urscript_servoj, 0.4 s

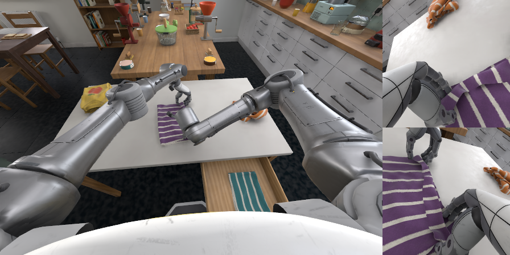R joints 75 34 -100 121 45 -88 155, 535 -25 828, -4 24 -97, 75 -63 -19, 54, tips 13 16 134, 25 86 136, 6 86 135, -12 87 131. L joints 77 8 -66 30 93 -65 -49, 773 -1 829, -5 24 -97, -18 95 24, 35, tips 14 -24 134, 25 -75 136, 6 -75 135, -11 -74 132. Torso joints 725. Base. Camera 131 -7 1415, 60 -5 -80, -9 -100 0
servoj([1.3077, 0.5921, -1.7390, 2.1110, 0.7821, -1.5441, 2.7136]) # right
rq_move(121) # right
set_thumb([0.013, 0.016, 0.134]) # right
set_index([0.025, 0.086, 0.136]) # right
set_middle([0.006, 0.086, 0.135]) # right
set_ring([-0.012, 0.087, 0.131]) # right
servoj([1.3459, 0.1374, -1.1547, 0.5265, 1.6164, -1.1371, -0.8584]) # left
rq_move(169) # left
set_thumb([0.014, -0.024, 0.134]) # left
set_index([0.025, -0.075, 0.136]) # left
set_middle([0.006, -0.075, 0.135]) # left
set_ring([-0.011, -0.074, 0.132]) # left
set_torso([0.725])
set_base([0.000, 0.000, 0.0000])

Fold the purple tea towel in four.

set_thumb([0.012, 0.016, 0.134]) # right
set_index([0.025, 0.087, 0.136]) # right
set_middle([0.006, 0.087, 0.135]) # right
servoj([1.3610, 0.0998, -1.1431, 0.4528, 1.6223, -1.1412, -0.8942]) # left
rq_move(203) # left
set_thumb([0.016, -0.030, 0.134]) # left
set_index([0.025, -0.066, 0.136]) # left
set_middle([0.006, -0.067, 0.135]) # left
set_ring([-0.011, -0.065, 0.132]) # left
set_base([0.000, 0.000, -0.0002])
